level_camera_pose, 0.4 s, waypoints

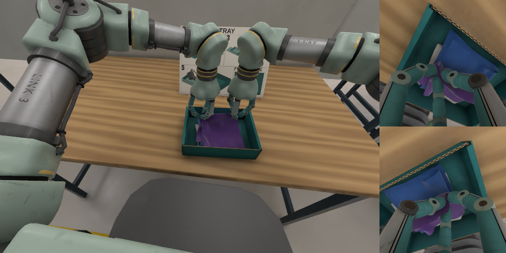R 169 389 400, 0 100 -5, 49 -4 -87, 7, tips 0 -4 143, 15 9 146, -8 11 142. L 49 390 398, 0 100 -6, 49 5 87, 7, tips 0 6 144, 17 -9 147, -1 -10 142. Base. Head 9 49. Camera 1277, 0 75 66, 100 0 0
R542597350500600495549496413007t500500500i500500500m500500500 L512597349500600494549505587007t500500500i500500500m500500500 B500500500 E500500

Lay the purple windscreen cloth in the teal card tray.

R542601354500600495549496413000t500511493m508489493 L512602353500600494549505587006t500487492i501500500m507513493 E501500
